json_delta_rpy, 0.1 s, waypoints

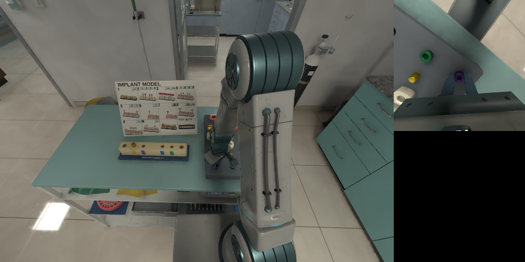R 389 56 57, -1 0 -100, -63 77 1, 21. Base. Camera 2 149 736, 66 -1 -75, -2 -100 0

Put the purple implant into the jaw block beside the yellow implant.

{"arm": {"position": {"x": 0.3, "y": 10.0, "z": 69.6}, "rotation": {"roll": 0.0, "pitch": -0.1, "yaw": 9.8}, "grip": 0.00}, "base": {"forward": 0.3, "left": 0.0, "turn_left": 0.0}}
